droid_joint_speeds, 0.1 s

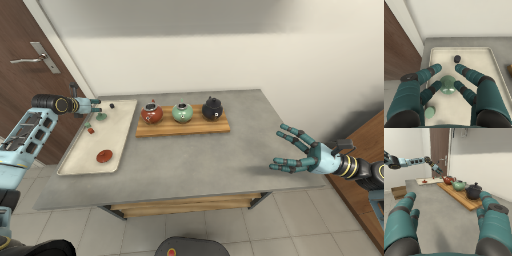R joints -23 42 25 118 127 -66 13, 407 -235 165, 39 92 -8, 92 -38 8, 112, tips 19 -66 131, 19 66 131, -19 66 131, -19 -66 131. L joints 24 55 -9 80 51 -52 95, 625 521 83, 75 10 -66, 13 -99 0, 23, tips 19 20 131, 19 -19 131, -19 -20 131, -19 19 131. Torso joints 611. Base. Camera 131 8 529, 67 6 -74, 9 -100 0

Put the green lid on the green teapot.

[0.00, 0.00, 0.00, 0.00, 0.00, 0.00, 0.00, 0.00, 0.000, 0.000, 0.000, 0.000, 0.000, 0.000, 0.000, 0.000, 0.000, 0.000, 0.000, 0.000, 0.07, -0.10, -0.09, -0.17, -0.03, 0.11, -0.14, 0.80, 0.000, 0.000, 0.000, 0.000, 0.000, 0.000, 0.000, 0.000, 0.000, 0.000, 0.000, 0.000, 0.000, 0.000, 0.000, 0.00]
